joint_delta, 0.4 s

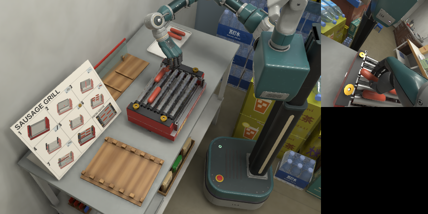R joints 106 39 -109 92 -42 87 78, 455 -98 168, 1 0 -100, -84 54 -1, 16, tips 15 31 124, 21 63 125, 4 62 125, -13 60 122, -27 61 110. Torso joints 624. Base. Camera 382 955 1196, 8 -61 -79, -99 -13 1

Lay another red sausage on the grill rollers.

R475408507479493509451485t500509497i499495499m500497499r500499500l500501500 B500500500
